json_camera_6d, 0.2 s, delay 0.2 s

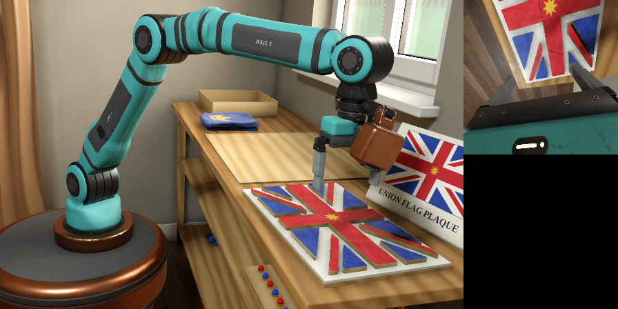R 215 49 879, -5 95 30, 95 -5 31, 110. Camera 1202, 5 -95 -30
{"arm": {"position": [0.215, 0.049, 0.879], "rotation": [-0.309, -0.297, 0.903, 0.950, -0.046, 0.310], "gripper": 0.110}}

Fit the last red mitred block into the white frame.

{"arm": {"position": [0.141, 0.023, 0.904], "rotation": [-0.310, -0.301, 0.902, 0.949, -0.043, 0.311], "gripper": 0.110}}
